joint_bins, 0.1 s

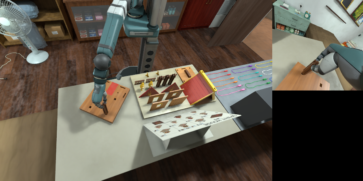R joints -71 67 50 25 12, 299 746 963, -10 8 -99, 48 88 2, 5, tips 17 32 124, 16 60 125, 7 45 63. Torso joints 708. Base. Camera 197 1062 1588, -12 -53 -84, -99 10 8

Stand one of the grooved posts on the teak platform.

128 128 130 125 126 0 128 128 128 128 128 128 128 128 128 128 128 128 128
